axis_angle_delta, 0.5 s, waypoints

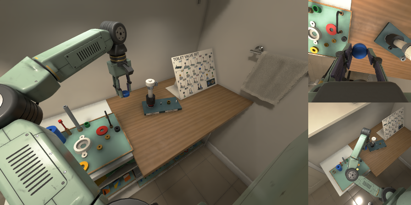R 709 -169 1017, -1 1 -100, 21 -98 -1, 42. Base. Camera 229 -44 1342, 65 -40 -64, -52 -85 0

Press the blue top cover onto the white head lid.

position: 2.3 -11.7 4.3; rotation: -0.39 -0.92 -0.09 0.5; gripper: 3.2
